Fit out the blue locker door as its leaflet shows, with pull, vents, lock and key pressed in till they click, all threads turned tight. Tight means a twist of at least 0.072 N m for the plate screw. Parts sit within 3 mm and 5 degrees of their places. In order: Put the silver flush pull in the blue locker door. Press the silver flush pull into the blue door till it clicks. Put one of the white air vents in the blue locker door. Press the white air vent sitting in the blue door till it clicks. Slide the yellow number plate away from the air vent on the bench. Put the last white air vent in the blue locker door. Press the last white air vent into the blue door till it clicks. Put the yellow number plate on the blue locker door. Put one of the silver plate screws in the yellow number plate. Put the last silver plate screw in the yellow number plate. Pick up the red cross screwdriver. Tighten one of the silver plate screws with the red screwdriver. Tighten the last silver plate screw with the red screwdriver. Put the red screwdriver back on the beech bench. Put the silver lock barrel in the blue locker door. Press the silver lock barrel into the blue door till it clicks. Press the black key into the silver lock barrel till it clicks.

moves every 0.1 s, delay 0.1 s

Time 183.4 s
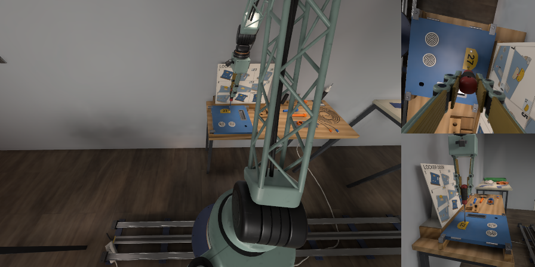C550 R558636458499600500509500600030e550474370

R500504500500541500500
R500504500500542501500
R500504499500542501500
R499504499500542501500
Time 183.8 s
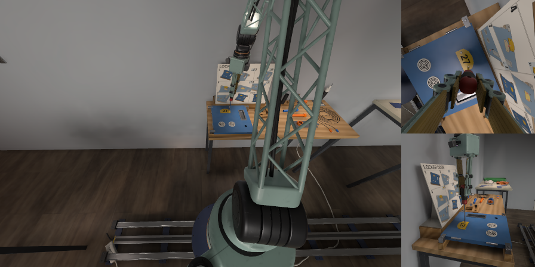C550 R558636458499600501571500570030e550473369

R499504499500541500500
R499504500499540501500
R500504500499540501500
R499504500500540501500
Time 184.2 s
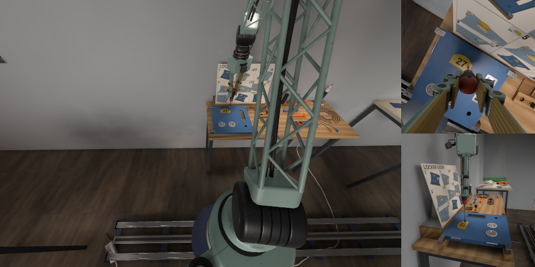C550 R558636458500600501598500518030e550473369

R499504499500541501500
R499504500500534501500
R499504500499523502500
R500500500500500500500
